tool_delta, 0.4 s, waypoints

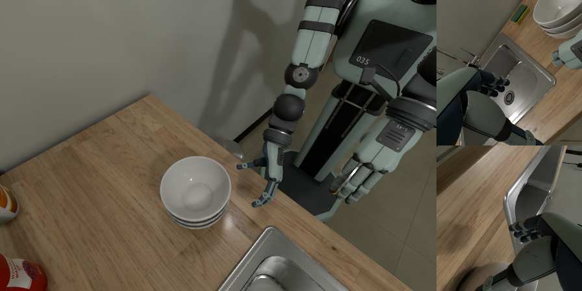R 84 458 238, -72 66 -20, 40 16 -90, 81, tips 13 -10 103, 18 89 104, 3 90 105, -11 90 102. L 244 327 196, 0 100 0, 69 0 73, 81, tips 13 10 103, 18 -89 104, 3 -89 105, -11 -90 102. Camera 521, 2 79 61, 100 -2 0

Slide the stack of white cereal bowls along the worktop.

R499502502500500500500 L500500499500500500500
